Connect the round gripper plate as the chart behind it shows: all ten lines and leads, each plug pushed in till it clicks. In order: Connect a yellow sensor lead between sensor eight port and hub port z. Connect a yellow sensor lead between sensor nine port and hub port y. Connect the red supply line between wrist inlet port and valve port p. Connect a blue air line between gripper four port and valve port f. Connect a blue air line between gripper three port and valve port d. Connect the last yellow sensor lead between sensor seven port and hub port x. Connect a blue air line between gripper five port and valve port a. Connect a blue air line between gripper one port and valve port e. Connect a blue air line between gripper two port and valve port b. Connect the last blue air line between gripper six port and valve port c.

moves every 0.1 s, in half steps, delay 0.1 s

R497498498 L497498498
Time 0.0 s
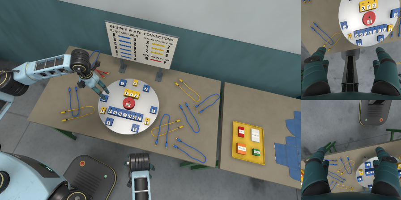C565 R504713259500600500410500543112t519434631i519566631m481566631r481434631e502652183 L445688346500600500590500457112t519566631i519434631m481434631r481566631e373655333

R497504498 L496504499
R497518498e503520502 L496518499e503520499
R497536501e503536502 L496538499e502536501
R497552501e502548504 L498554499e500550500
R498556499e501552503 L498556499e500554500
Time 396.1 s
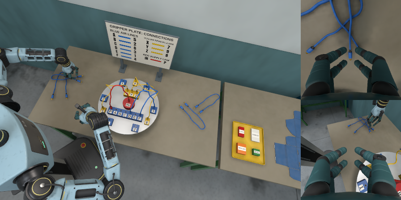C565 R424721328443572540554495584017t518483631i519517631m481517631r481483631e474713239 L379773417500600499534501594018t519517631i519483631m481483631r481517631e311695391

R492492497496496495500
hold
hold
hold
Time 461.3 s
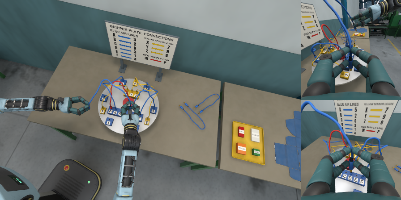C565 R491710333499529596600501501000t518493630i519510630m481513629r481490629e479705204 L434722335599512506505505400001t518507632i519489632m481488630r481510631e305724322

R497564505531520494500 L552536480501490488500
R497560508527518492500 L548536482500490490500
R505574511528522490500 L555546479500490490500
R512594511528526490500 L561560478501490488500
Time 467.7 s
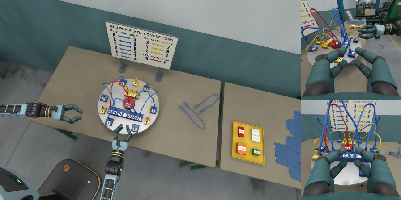C565 R480740314515516598599499485018t518483631i519517631m481516631r481483631e460730185 L416729329595533498496507400018t518517631i519483631m481484631r481517631e287709326

R471496524473476508500 L448440508510526543500
R479494513474474509500 L461446505506522533500
R491494499476472508500 L472452503506518523500
R502492489477472506500 L479456503505516518500
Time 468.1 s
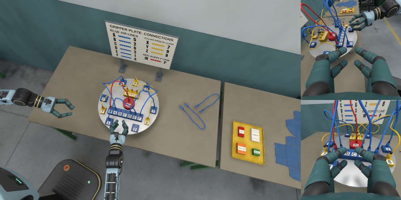C565 R474740318499532595600503500018t518483631i519517631m481516631r481483631e473714190 L407720330583554489480510403017t518517631i519483631m481484631r481517631e286697329

R511490483478470507500 L483458503505514513500
R510486482478466507500 L486456503502512511500
R504482481478460507500 L487454501503510509500
R504478476477454506500 L489452502503510507500
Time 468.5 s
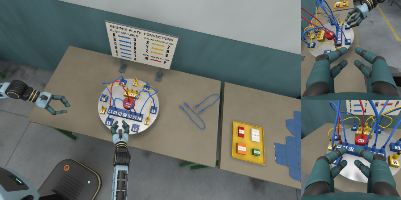C565 R475739316481544588598508517018t518483631i519517631m481516631r481483631e477705192 L404712330577561483471510405017t518517631i519484631m481484631r481517631e287693330

R509476470473446504500 L491446503502510504500
R513474463469438503500 L491442503501512503500
R516472455467430499500 L493436503500512500500
R518472449465426498500 L495434504498512499500
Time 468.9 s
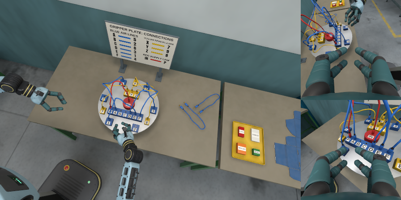C565 R477735310454557568587515546018t518483631i519517631m481516631r481483631e478708201 L403703331574564479465511407017t518517631i519484631m481484631r481517631e290690331

R518472442464422492500 L499432504498510496500e522476507
R517470439463420490500 L501434503498510496500
R517470436466422486500e501456609 L502436501497508493500
R516470438468424483500e500436592 L503438502496508492500
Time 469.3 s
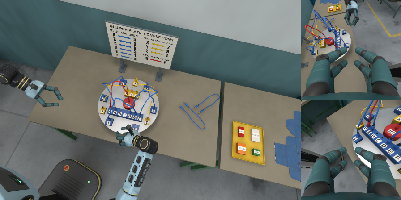C565 R480731299433569529559525577018t518483631i519517631m481516631r481483631e479704219 L403691332574562474459510409017t518517631i519484631m481484631r481517631e293686332

R513474441474430482500e505410564 L503446502496506492500
R514476444476436481500e506388545 L504450501496506492500
R515478445478440483500 L504454501496504492500
R518478445482446483500e493392529 L506456499496504492500
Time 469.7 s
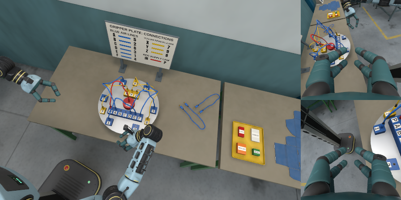C565 R482727289436576489525533591018t518483631i519517631m481516631r481483631e479688228 L404682332575558469456509411017t518517631i519484631m481484631r481517631e296684333

R516480448485452483500e489406519 L504462501496502492500
R513486463492468487500e490436510 L501474498496502495500
R506492480
hold
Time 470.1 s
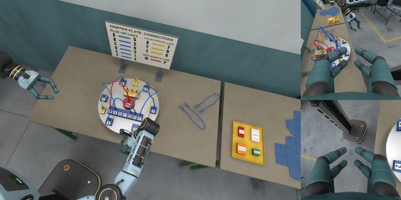C565 R485724280448579469504539592018t518483631i519517631m481516631r481483631e478675229 L405676332577555466455509411017t518517631i519484631m481484631r481517631e298683333

hold
R498500499498500499500
L498500499
hold
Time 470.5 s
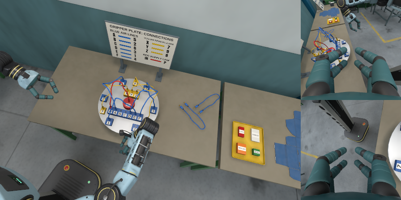C565 R485724280449580468503539592018t518483631i519517631m481516631r481483631e478675229 L405676332577554466455508411017t518517631i519484631m481484631r481517631e298683333

hold
B502497501
B506492502
B510487503
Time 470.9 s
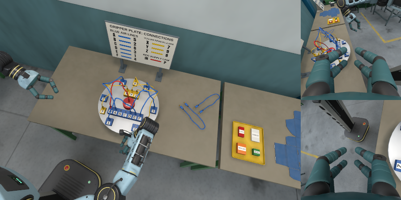C565 R486724281449580467503539592018t518483631i519517631m481516631r481483631e480675230 L406675333577554466455509411017t518517631i519484631m481484631r481517631e300683333

B513482504
B517477505
B521473506
B524469507
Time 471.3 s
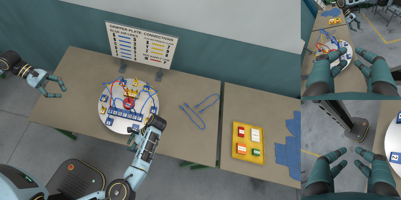C565 R497724285450580467502540592018t518483631i519517631m481516631r481483631e492675234 L417676336577554467456509410017t518517631i519484631m481484631r481517631e310683334

B527464509
B530460510
B533457510
B535454511
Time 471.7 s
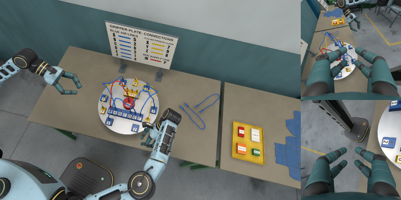C565 R517724292451580465499540592018t518483631i519517631m481516631r481483631e513675242 L435676341578554470459509409017t518517631i519484631m481484631r481517631e328683336

B537451512
B539448512
B541446513
B542445513
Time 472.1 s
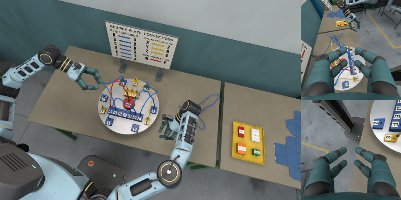C565 R542724303452580463495540592018t518483631i519517631m481516631r481483631e540675252 L458676348579554473462509408017t518517631i519484631m481484631r481517631e352683340

B543444513
B544443514
B544443514
B543443513
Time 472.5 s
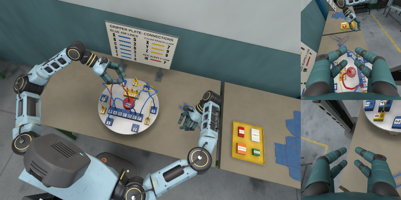C565 R570724316453580461491540591018t518483631i519517631m481516631r481483631e570675265 L485676358580554476466508406017t518517631i519484631m481484631r481517631e378683345

B543443513
B542444514
B541446513
B540449512
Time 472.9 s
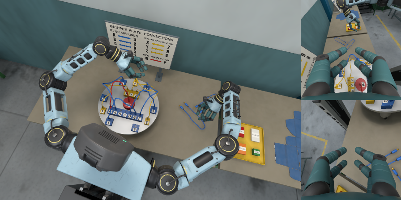C565 R597724330455580459488540591018t518483631i519517631m481516631r481483631e598675279 L510676368581555479470508405017t518517631i519484631m481484631r481517631e404683351

B538451512
B535453511
B533456510
B530460509
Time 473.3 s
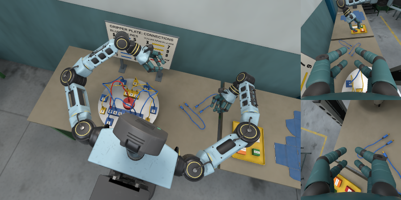C565 R619724343456579458485540591018t518483631i519517631m481516631r481483631e622675291 L530676378582555482473508404017t518517631i519484631m481484631r481517631e425683357

B527464509
B524468508
B521473507
B517477505
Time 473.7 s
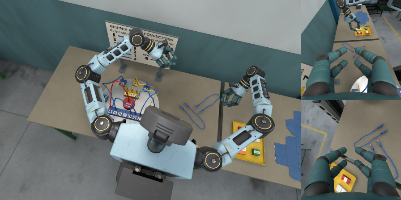C565 R634724352457579457482540590018t518483631i519517631m481516631r481483631e638675301 L544676385582555484476508403017t518517631i519484631m481484631r481517631e440683361

B514482504
B510487503
B506492502
hold
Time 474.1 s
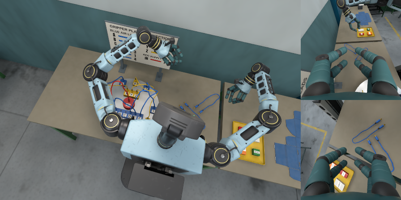C565 R640724356458579456482540590018t518483631i519517631m481516631r481483631e645675305 L551676388582555485477508403017t518517631i519484631m481484631r481517631e446683363

hold
hold
hold
hold
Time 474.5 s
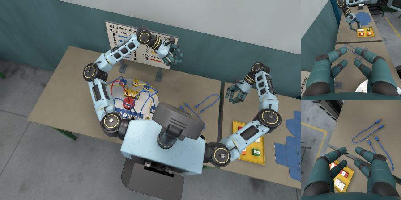C565 R640724356458580456482539590018t518483631i519517631m481516631r481483631e645675305 L550676388583554485477509403017t518517631i519484631m481484631r481517631e446683363

R483506493507488504500t500498500i500502500m500503500r500497500
R460514487516474508500
R437522482523456513500t500498500r500498500
R423528482528444516500
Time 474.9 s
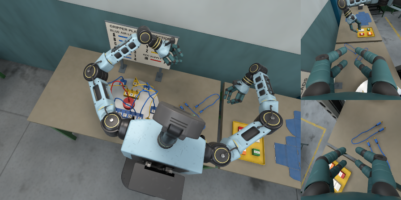C565 R635726354461581457468532589022t518481631i519519631m481519631r481481631e647676302 L550676388582554485477508403017t518517631i519484631m481484631r481517631e446683364

R416532481528436516500
R414536485526432515500e500502500
R416538489524428514500
R417538494524424511500
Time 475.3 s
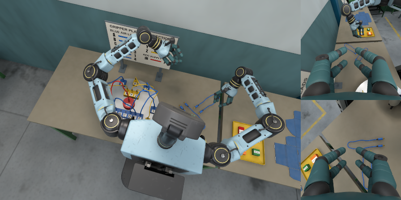C565 R620733352471585456433515572022t518481631i519519631m481519631r481481631e648676301 L550676388582554485477508403017t518517631i519484631m481484631r481517631e446683364

R420538496523424509500
R424538502524424507500
R427538504525424505500
R431540509528426502500e479502534
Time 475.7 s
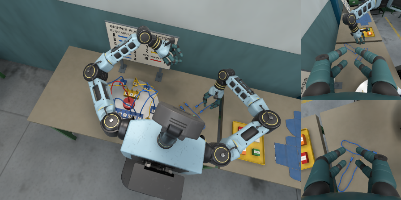C565 R607740352488590459406503535022t518481631i519519631m481519631r481481631e645678306 L550676388583554485477508403017t518517631i519484631m481484631r481517631e446683364

R434538511529426500500e478498533
R438538513530428501500e481502528
R439540514531428504500e484508523
R443542517532428507500e487510520
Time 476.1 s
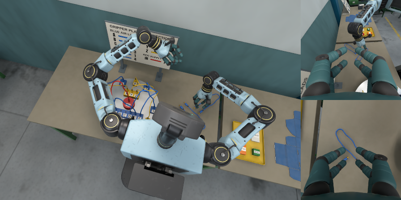C565 R597747355503596474400501491022t518481631i519519631m481519631r481481631e642678311 L550676388583554485477508403017t518517631i519484631m481484631r481517631e446683363

R444546518532428510500e489510517
R446550519530428513500
R449564521527434514500
R456578518524442514500
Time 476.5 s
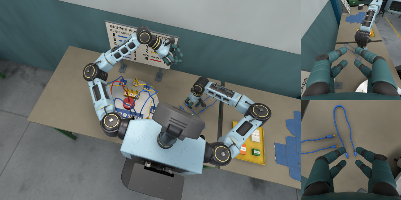C565 R587757360504600493414500449022t518481631i519519631m481519631r481481631e639681314 L550676388583554485477509403017t518517631i519484631m481484631r481517631e446683363

R470588511515462510500
R487586505508480506500
R497568501
R501546498
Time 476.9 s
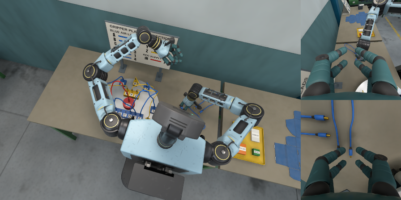C565 R583771362501600499424500435022t518481631i519519631m481519631r481481631e637688316 L550676388583554485477508403017t518517631i519484631m481484631r481517631e446683363

R502524497502502501500
hold
hold
R499500497
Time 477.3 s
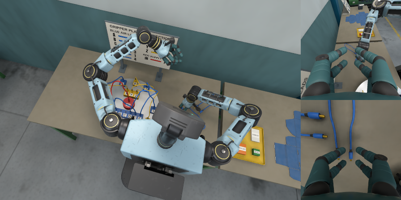C565 R583775361500600500424500435022t518481631i519519631m481519631r481481631e637690316 L550676388583554485477509403017t518517631i519484631m481484631r481517631e446683363

hold
R499502497
R501518498
R501536498
R501550498e488520511
R501554498
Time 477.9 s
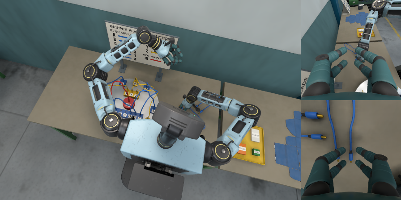C565 R583779361500600500424500435022t518481631i519519631m481519631r481481631e636692317 L550676388583554485477509403017t518517631i519484631m481484631r481517631e446683363

R501546498
R498534499
R499520497
Ri500501500m500501500
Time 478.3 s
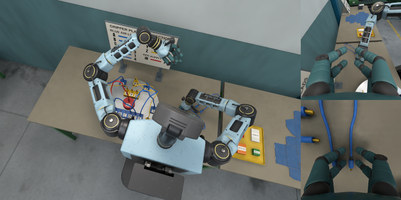C565 R583785362500600500424500435022t518480631i519519631m481519631r481480631e635695318 L550676388583554485477509403017t518517631i519484631m481484631r481517631e446683364

hold
hold
Rm500502501
Rt500504501i500497501m500497501r500504501
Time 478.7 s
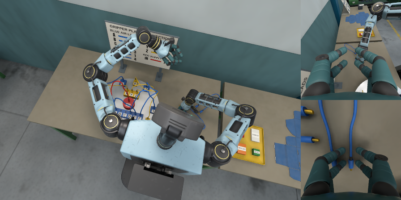C565 R583785362500600500424500435022t518481631i519519631m481519631r481481631e635695318 L550676388583554485477509403017t518517631i519484631m481484631r481517631e446683364

hold
Rt500505500i500496500m500496500r500504500
Rt500506500i500495500m500495500r500506500
Rt500506500i500494500m500494500r500506500
Rt500506500
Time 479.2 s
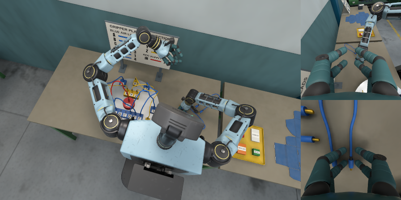C565 R583785362500600500424500435015t518485631i519516631m481516631r481485631e635695318 L550676388583554485477509403017t518517631i519484631m481484631r481517631e446683364

Rt500506500i500495500m500495500r500505500
Rt500506500i500495500m500499500r500501500
Rt500506500i500495500
Rt500506500i500495500
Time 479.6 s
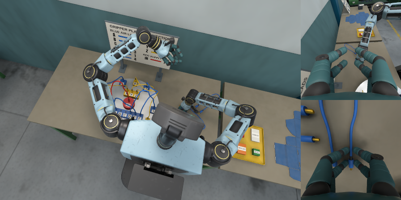C565 R583785362500600501424501435004t519491631i519511631m481514631r481486632e635695318 L550676388583554485477509403017t518517631i519484631m481484631r481517631e446683364

Ri500494500
Rt500507499
Rt500506499i500493499
Rt500511495i500485493m500486495r500514494
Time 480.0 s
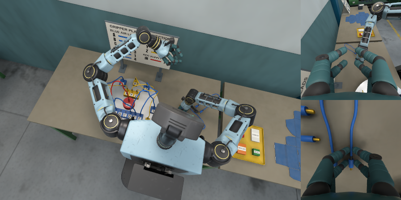C565 R583785362501600500424501435003t518492633i519511632m481514632r481486632e635694318 L550676388583554485477509403017t518517631i519484631m481484631r481517631e446683364

Rt500520489i500473484m500474486r500527486
Rt500526484i500464475m500465478r500535478
hold
Rr500533479
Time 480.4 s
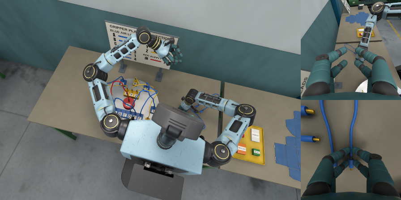C565 R583785362501600500424501435001t518492632i519509632m481512631r481490631e635694318 L550676388583554485477509403017t518517631i519484631m481484631r481517631e446683364

hold
hold
R501508496 L490502500500498500500t500502500i500497500m500497500r500503500
R501498496 L477506501499496497500
R501486496 L459508504501494496500m500497500
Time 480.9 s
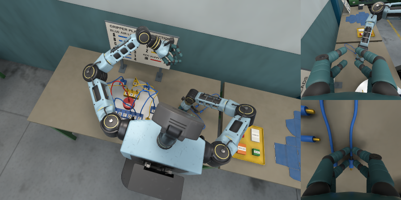C565 R583785362501600500424500435001t518492632i519509632m481512631r481490631e635694318 L548676388583554486478508403020t518518631i519482631m481482631r481518631e445684363

R501470496 L442510504501492496500
R498452496502500501500 L419516505499486497500
R498440496503504502500 L401520510500478500500
R496430502512520508500 L397522512501476503500
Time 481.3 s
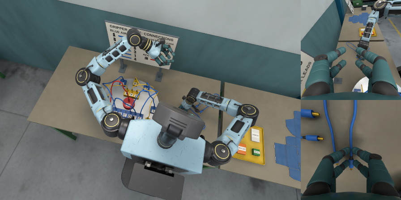C565 R583778362500600501423500436001t518492632i519509632m481512631r481490631e637691316 L536679390585552493487509401022t518519631i519481631m481480631r481519631e433687356

R495424504520540513500e530470467 L406520514502476508500
R492426509529556517500e535470459 L427516511500478510500
R492432509535564516500 L446514509499482512500
R488438511539566514500 L458510508500486510500
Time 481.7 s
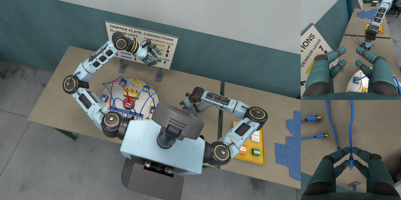C565 R582765363494598518408502461001t518492632i519509632m481512631r481490631e643686310 L521682393583556505500509400022t518519631i519481631m481480631r481519631e423687347

R487440513541566511500 L464508507500488510500e481490482
R484440516542568506500 L467508506500488510500e484488482
R484440516539568503500 L468506505499488509500
R483434518536570500500 L471506504499488509500
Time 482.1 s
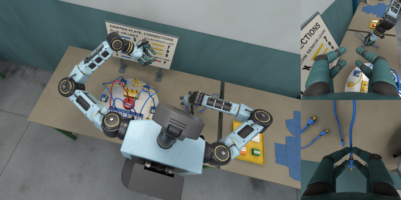C565 R580754367503591542400502501001t518492632i519509632m481512631r481490631e643685309 L515684395579560511507509401022t518519631i519481631m481480631r481519631e420685344

R484428520530572501500 L472506505499488509500
R486418524525572502500 L471508507498486511500
R489410524518572505500 L472506505498486511500
R491402523513572509500 L472506505499486512500
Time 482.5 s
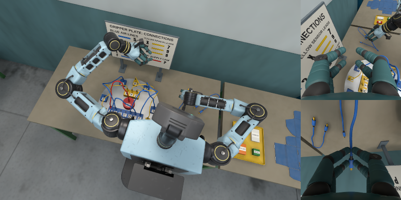C565 R578740371522583551410497544001t518492632i519509631m481512631r481490631e636683318 L510685396574565517514509401022t518519631i519481631m481480631r481519631e418684342

R493398522508570513500e457466538 L473504504499488512500
R495394521506566519500i500465477e465460527 L475506505499488512500
R498392521505562525500e472456517 L477506506498488511500
R504388519504558529500e482440502 L479506505498488511500
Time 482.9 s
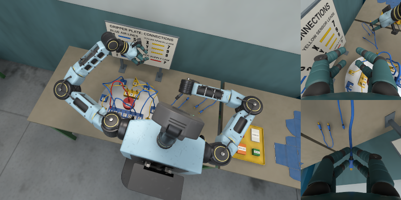C565 R577722375533585542436487576001t518492632i519509631m481512631r481490631e630676323 L505686398569570521521509403022t518519631i519481631m481480631r481519631e417683340

R506386519506554533500e487438494 L479504505498488511500
R509386516510550536500e495434482 L481504504498488511500
R508390513511544537500e499444480 L481502504498490511500
R508406510512536532500 L484502502499492509500
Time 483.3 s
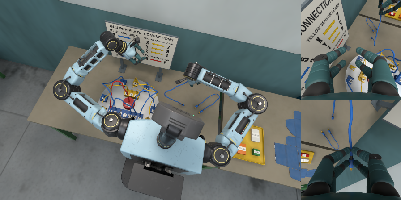C565 R578702379527589537467473590000t518492632i519509631m481512631r481490631e629665321 L501687399563574525527509404022t518519631i519481631m481480631r481519631e417683340

R507426507511526527500 L489502502497494508500
R507456504506516516500
L498500499
L499500497502498501500
